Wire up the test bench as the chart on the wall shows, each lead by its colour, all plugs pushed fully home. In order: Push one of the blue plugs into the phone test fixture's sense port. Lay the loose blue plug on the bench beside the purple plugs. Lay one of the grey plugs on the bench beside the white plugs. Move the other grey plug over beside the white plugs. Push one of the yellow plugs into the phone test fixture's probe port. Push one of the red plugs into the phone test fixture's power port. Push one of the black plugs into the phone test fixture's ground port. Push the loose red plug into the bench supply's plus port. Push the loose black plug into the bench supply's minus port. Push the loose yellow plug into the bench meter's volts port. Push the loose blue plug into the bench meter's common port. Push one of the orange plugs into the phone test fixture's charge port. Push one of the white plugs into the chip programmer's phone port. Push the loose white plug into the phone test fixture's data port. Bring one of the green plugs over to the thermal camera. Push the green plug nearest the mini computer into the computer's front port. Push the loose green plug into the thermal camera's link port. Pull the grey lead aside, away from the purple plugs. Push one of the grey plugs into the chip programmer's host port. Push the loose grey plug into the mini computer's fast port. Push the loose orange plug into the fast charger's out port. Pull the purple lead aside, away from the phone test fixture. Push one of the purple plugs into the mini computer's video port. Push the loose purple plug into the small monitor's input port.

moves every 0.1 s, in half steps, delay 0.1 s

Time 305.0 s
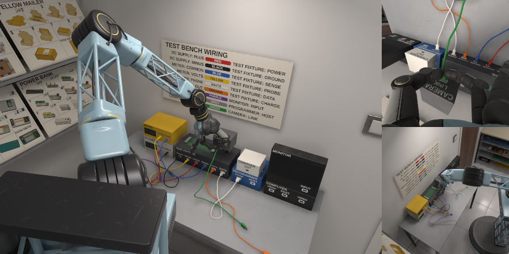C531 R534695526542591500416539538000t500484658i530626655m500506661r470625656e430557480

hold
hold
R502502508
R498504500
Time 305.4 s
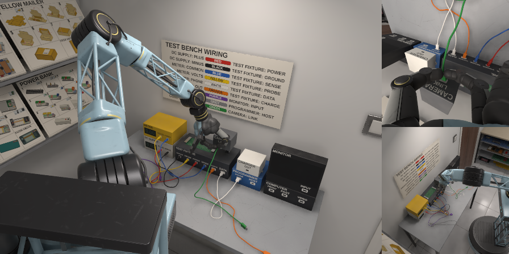C531 R534695526542591500416539538000t500484658i530626655m500506661r470625656e430557480

hold
R500500500500500500500
R500498500
hold
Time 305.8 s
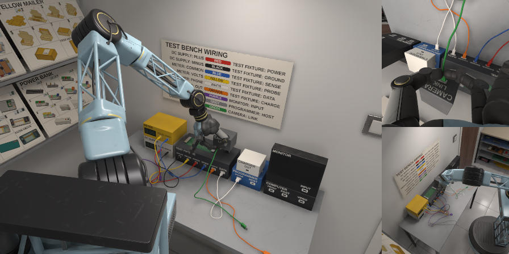C531 R534696526542591500416539538000t500484658i530626655m500506661r470625656e430557480

hold
hold
R500500500
hold
hold
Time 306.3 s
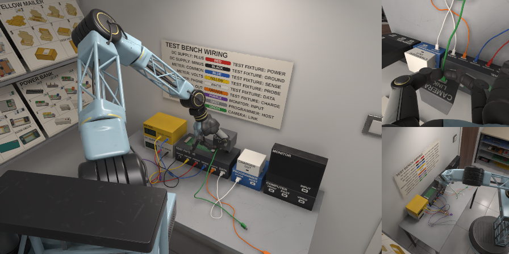C531 R534696526542591500416539538000t500483658i530626655m500506661r470625656e430557480

R502500504
R502502506
R504500510
R506500512
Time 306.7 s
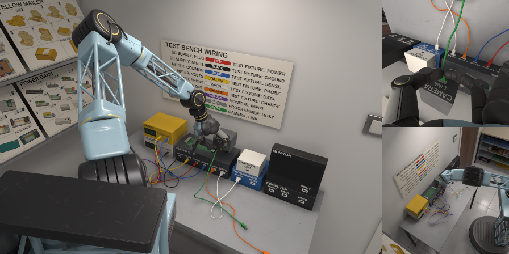C531 R534696526542591500416539538000t500483658i530626655m500506661r470625656e430557480

R508500514
R508500518
hold
R506496518
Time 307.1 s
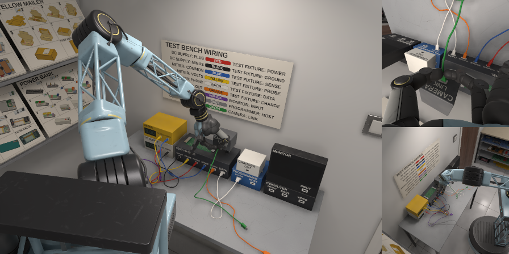C531 R534696526542591500416539538000t500483658i530626655m500506660r470625656e430557480

R508496518
R510498516
R510502516
R508504518
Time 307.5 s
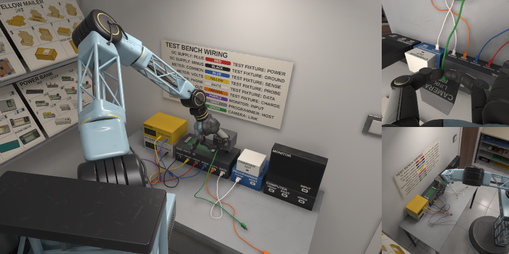C531 R534696526542591500416539538000t500483658i530626655m500506660r470625656e431557480

R505504520
R503502520
R503498520
R503494520
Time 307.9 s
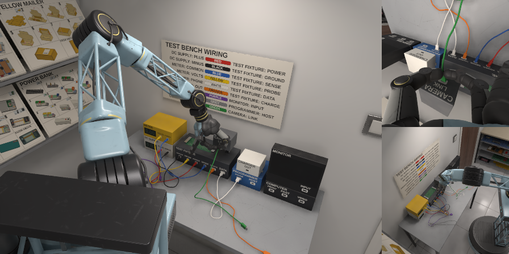C531 R534696526542591500416539538000t500483658i530626655m500506660r470625656e431557480

R505496520t500502499
hold
R508500518
hold
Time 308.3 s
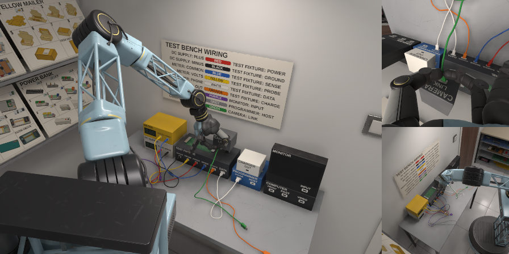C531 R534696526542591500416539538000t500483658i530626655m500506660r470625656e431557480

hold
R502500508
R498500500
hold
